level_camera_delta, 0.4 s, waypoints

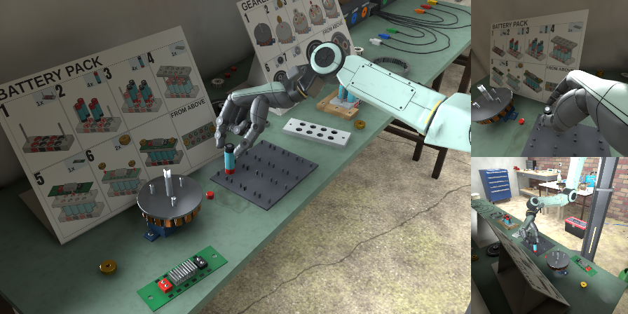R -15 567 805, -42 77 -49, -76 0 65, 14, tips 19 33 149, 20 80 151, 8 52 89, -13 49 79. Base. Camera 642, -1 60 80, 100 1 0

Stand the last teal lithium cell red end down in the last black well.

R500500500500500499490t500506500i501492500m500500500r500500500 B500500500
